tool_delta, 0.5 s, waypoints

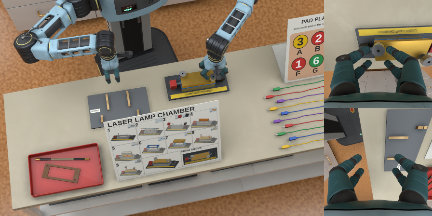R -220 1688 868, 0 100 0, 16 0 -99, 70, tips 19 -43 131, 19 43 131, -19 43 131, -19 -43 131. L 186 1732 881, 0 100 0, -99 0 -12, 34, tips 19 25 131, 19 -25 131, -19 -23 131, -19 23 131. Base. Camera 2625, -1 92 39, 100 1 0

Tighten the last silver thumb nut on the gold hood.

R500500500t500500500i500500500m500500500r500499500 L514519500500500347501t500500500i500500500m500499500r500501500 B500500500
